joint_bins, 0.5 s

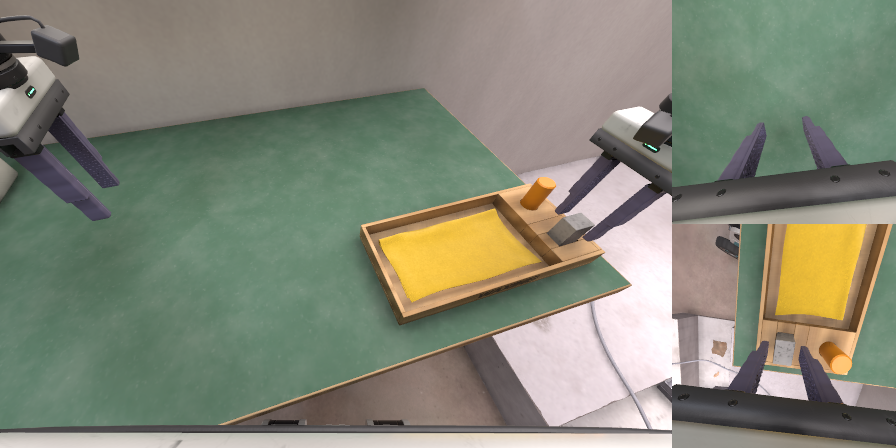R joints 89 72 -82 100 -89 98 -80, 436 -412 86, 0 0 -100, 96 29 0, 49. L joints 133 63 -125 103 -72 89 -38, 432 352 149, 1 0 -100, -96 -29 -1, 59. Torso joints 299. Base. Head 0 52. Camera 146 0 441, 62 0 -78, 0 -100 0

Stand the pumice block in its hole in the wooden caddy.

153 111 148 140 151 168 163 180 128 128 128 128 128 128 128 117 128 128 128 128 128 128
